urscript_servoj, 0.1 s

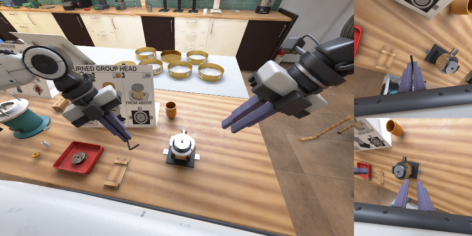R joints 105 54 -86 121 -66 76 -111, 367 -103 242, 1 41 -91, 0 -91 -41, 22. L joints 101 76 -97 128 111 -78 88, 325 225 157, -7 -35 -94, 62 -75 23, 4. Torso joints 348. Base. Head 10 50. Camera 146 13 513, 63 11 -77, 17 -98 0
servoj([1.8315, 0.9368, -1.5031, 2.1166, -1.1451, 1.3237, -1.9359]) # right
rq_move(211) # right
servoj([1.7713, 1.3280, -1.6927, 2.2341, 1.9320, -1.3666, 1.5358]) # left
rq_move(246) # left
set_torso([0.348])
set_base([0.000, 0.000, 0.0000])
set_head([0.1739, 0.8737])

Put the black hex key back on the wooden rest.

servoj([1.8319, 0.9323, -1.5042, 2.1125, -1.1441, 1.3264, -1.9362]) # right
servoj([1.7818, 1.3521, -1.6783, 2.3331, 1.8605, -1.5267, 1.3237]) # left
rq_move(255) # left
set_base([0.000, 0.000, -0.0001])
set_head([0.1730, 0.8718])
